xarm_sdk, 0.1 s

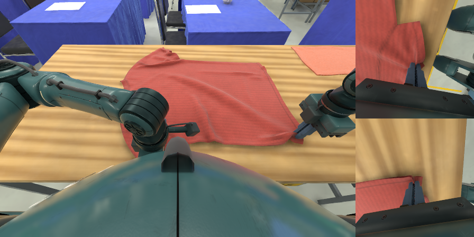R 326 -381 828, -2 -1 -100, -100 -1 2, 3. L 247 54 830, 1 1 -100, -100 4 -1, 3. Base. Head 0 54. Camera 102 0 1217, 59 0 -81, 0 -100 0
right.set_servo_cartesian([326.4, -380.7, 828.3, 178.8, -0.7, -89.6])
right.set_gripper_position(26)
left.set_servo_cartesian([246.7, 54.3, 830.3, -179.4, 0.7, -92.6])
left.set_gripper_position(20)
base.move(0.0, 0.0, 0.0)
head.move(0.0, 54.0)

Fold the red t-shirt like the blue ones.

right.set_servo_cartesian([324.4, -379.7, 828.3, 178.8, -0.7, -89.7])
right.set_gripper_position(4)
left.set_servo_cartesian([235.8, 72.3, 830.3, -179.9, 0.7, -94.6])
left.set_gripper_position(8)
base.move(0.0, -0.2, 0.0)
head.move(0.1, 54.0)
